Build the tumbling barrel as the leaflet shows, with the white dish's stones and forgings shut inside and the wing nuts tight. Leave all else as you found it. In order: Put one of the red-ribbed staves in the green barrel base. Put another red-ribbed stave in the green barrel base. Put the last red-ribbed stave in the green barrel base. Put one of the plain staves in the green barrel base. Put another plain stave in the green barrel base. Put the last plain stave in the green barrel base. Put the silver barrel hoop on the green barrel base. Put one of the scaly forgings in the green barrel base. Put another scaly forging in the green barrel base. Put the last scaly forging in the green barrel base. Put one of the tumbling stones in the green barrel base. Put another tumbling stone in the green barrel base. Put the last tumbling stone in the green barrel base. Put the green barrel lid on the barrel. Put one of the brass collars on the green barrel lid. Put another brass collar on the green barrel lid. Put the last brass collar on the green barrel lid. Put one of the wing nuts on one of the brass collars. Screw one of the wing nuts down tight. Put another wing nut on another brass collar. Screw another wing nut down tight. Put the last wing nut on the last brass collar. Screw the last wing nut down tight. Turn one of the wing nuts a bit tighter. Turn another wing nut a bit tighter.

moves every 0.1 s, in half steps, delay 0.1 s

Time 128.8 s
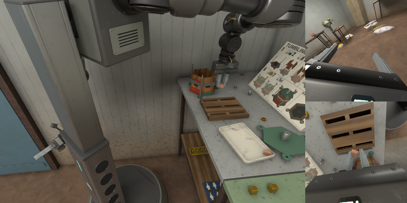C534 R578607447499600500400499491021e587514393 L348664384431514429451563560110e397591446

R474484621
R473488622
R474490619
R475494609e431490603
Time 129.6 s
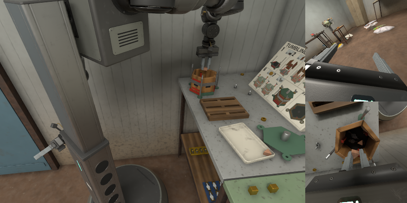C534 R570604486499600500400499491021e566511430 L348664384431514429451563560110e397590446

hold
hold
hold
hold
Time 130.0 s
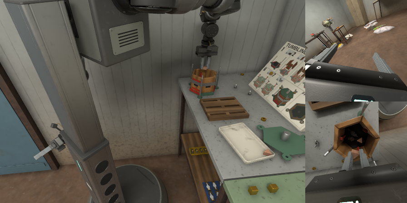C534 R570604488499600500400499491021e563511432 L348664384431514429451563560110e397590447

R500510500
R500524500
R499546498
R499562498
R499572498
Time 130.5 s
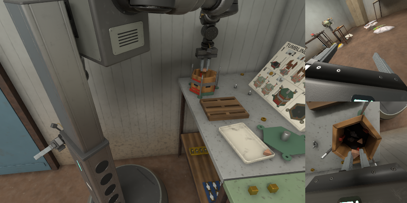C534 R569611488499600500400499491021e560517434 L348664384431514429451563560110e397590446

R502570499
R500562500
R500550500
R500530500
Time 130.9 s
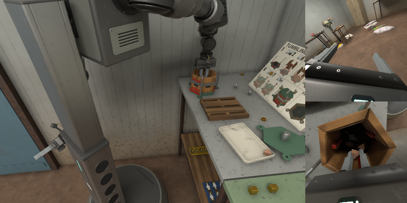C534 R570624488499600500400499491021e553526437 L348664384431514429451563560110e397590446

R500516500500502500510
R500518500499502498508
R500518500499500498500
hold
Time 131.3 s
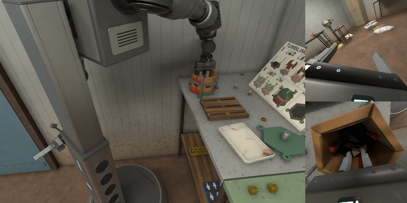C534 R570625488499600500400499492030e550527438 L348664383431514429451563560110e397590446

hold
hold
hold
hold
R500504500
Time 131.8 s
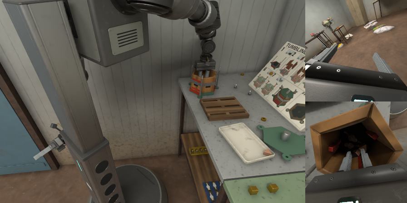C534 R570625488499600500400499491028e550527438 L348664383431514429451563560110e397590447

R499488498
R502456495
R505424488502500499503
R507412467e583432448
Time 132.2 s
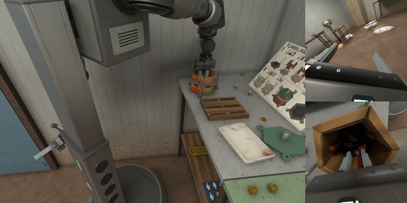C534 R570620487500600500400500491029e560521433 L348664384431514429451563560110e397590446

R512420443
R520442416498502501500
R526466397
R529490382498502501500
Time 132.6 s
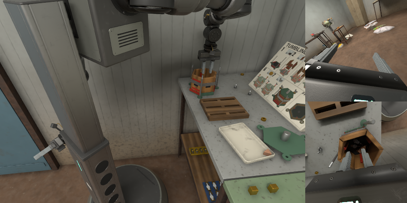C534 R573606475500600500400500492032e576512417 L348664384431514429451563560110e397591446

R530504375
R527516374e552502386
R526522377501502502500e542504389
R527526378
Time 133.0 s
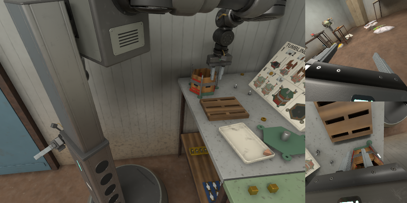C534 R578607450500600500400500493032e588512393 L348664384431514429451563560110e398591446

R527528378498502501500
R529528377498502501500
R529528377
R529526377500502500500
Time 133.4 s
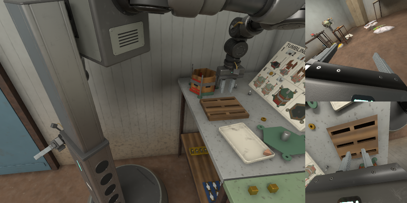C534 R584613425500600500400500494032e591514369 L348664384431514429451563560110e397591446

R526526381e498498392
R528526380500502500500e492494393
R527528378e487494396
R527528378500502500500e482496403
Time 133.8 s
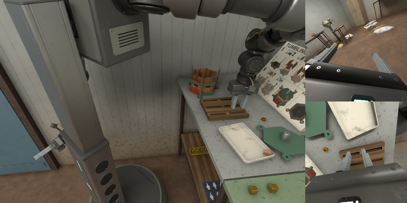C534 R589617403500600500400500495032e591513353 L348664384431514429451563560110e397591446

R529528377
R528526380500502500500
R526526381
R525522391500502500500
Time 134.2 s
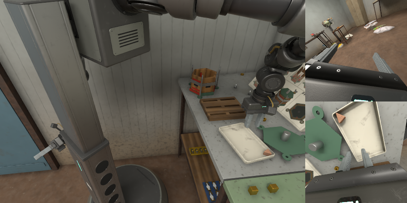C534 R595624375499600500400499497032e585512329 L348664384431514429451563560110e398591446

R521518409
R517514434
R509510459
R506504481
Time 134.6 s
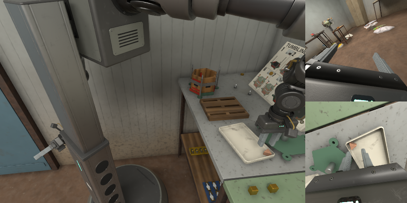C534 R599627358499600500400499497032e581511321 L348664383431514429451563560110e397591446

hold
hold
hold
hold
R501510502
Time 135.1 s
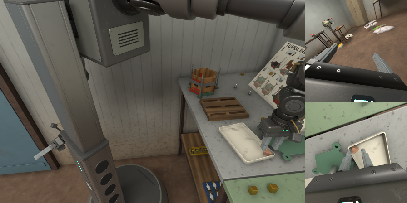C534 R600628357500600500400500497032e581511321 L348664384431514429451563560110e397591446

R501520502
R501522502
R501518502
R500514500
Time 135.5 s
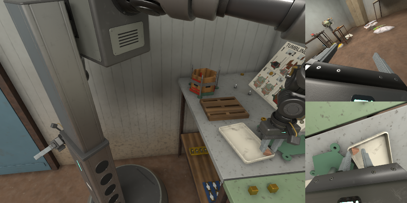C534 R600631357500600500400500497032e581513323 L348664384431514429451563560110e397591446

hold
R493502499
R488500499
R484500500
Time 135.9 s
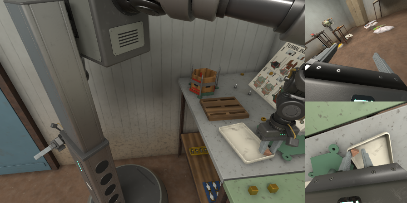C534 R599633357500600500400500497032e582514323 L348664384431514429451563560110e397591446

R487500500
R486500499
R486500499
hold
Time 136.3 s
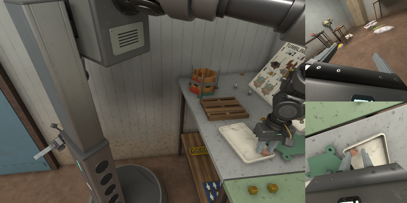C534 R596633357500600500400500497032e581514322 L348664384431514429451563560110e397591446

R496500500
hold
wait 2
R504500500
R510500501
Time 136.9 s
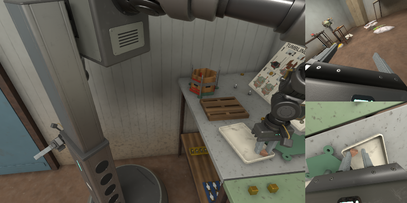C534 R596633357500600500400500497032e581514322 L348664384431514429451563560110e398591446

R508510502
R503518501500500500468e506506515
R499516498
hold
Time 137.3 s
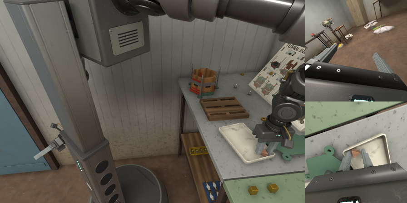C534 R597635357499600500400499497023e582515324 L348664384431514429451563560110e397590446

hold
hold
hold
R500488500
R499472503
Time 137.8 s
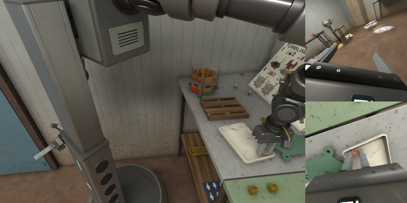C534 R597635357499600500400499497021e582514324 L348664384431514429451563560110e397590447

R497452515
R493442533
R486442562
R481450587
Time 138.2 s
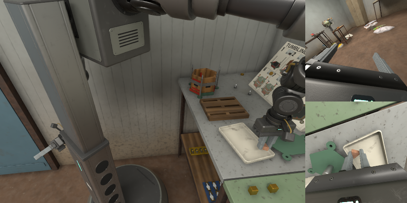C534 R596625361500600500400500497021e582510322 L348664384431514429451563560110e397590446

R476462611
R474472621e534506588
R473478626
R471478627
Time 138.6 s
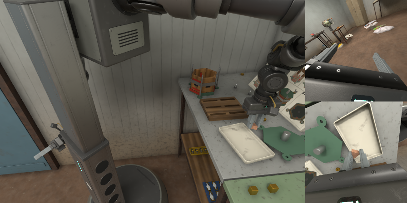C534 R591618383500600500400500497021e588511338 L348664384431514429451563560110e397590446

R470478625
R471476627
R471478627
R471478627e504496625
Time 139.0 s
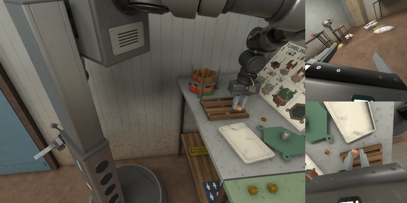C534 R586614406500600500400500497021e591513354 L348664384431514429451563560110e397590446

R471478627
R471476627
R470478625
R471478627
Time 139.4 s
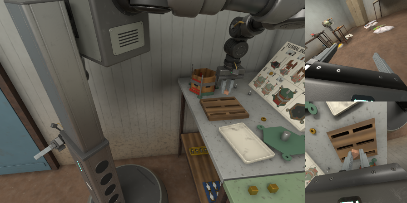C534 R581610432499600500400499497021e591512379 L348664384431514429451563560110e397591446

R471480627
R472482629
R469486628e444492619
R470490625e434492618
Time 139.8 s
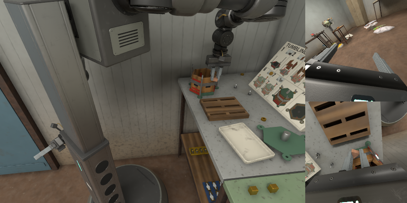C534 R574605461499600500400499497021e581512410 L348664384431514429451563560110e397590446

R474494616501500497500
R478498598
R484500570
R490500544
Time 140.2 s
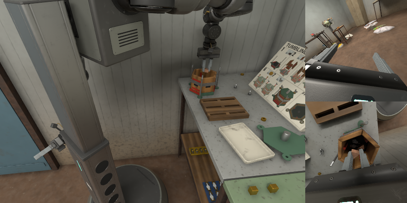C534 R569604484500600499400500497021e566512429 L348664384431514429451563560110e397590447

R497500520
hold
R502500499
hold
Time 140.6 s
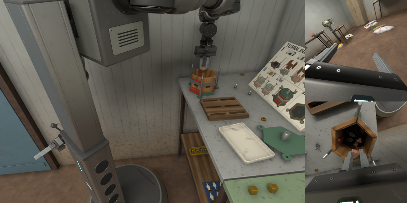C534 R568604488500600500400500497021e564512432 L348664384431514429451563560110e397590447

hold
R500510500
R500524500
R499546498
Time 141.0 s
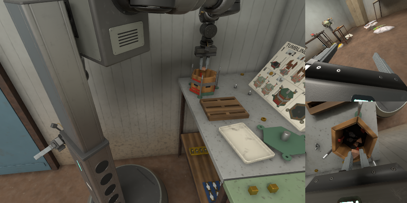C534 R568606488500600500400500498021e563513432 L348664384431514429451563560110e397590446

R500560500
R500570500
R500572500
R500564500
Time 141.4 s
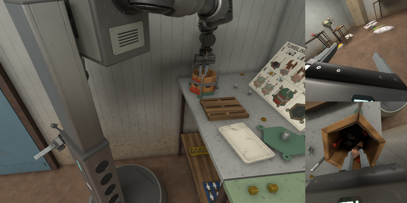C534 R568618487500600499400500497021e559520434 L348664384431514429451563560110e397590446

R500550500
R500530500
R500516500500500500510
R500518500500500500508
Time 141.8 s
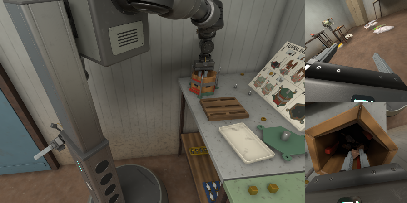C534 R568625488500600500400500497021e552527437 L348664383431514429451563560110e397590446

hold
hold
hold
hold
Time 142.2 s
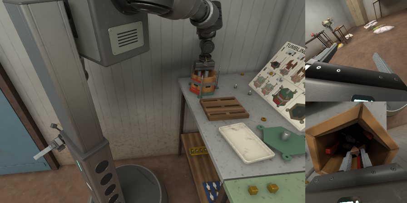C534 R569625488499600500400499497028e552527437 L348664383431514429451563560110e397590447

hold
R499504498
R499486498
R501454497
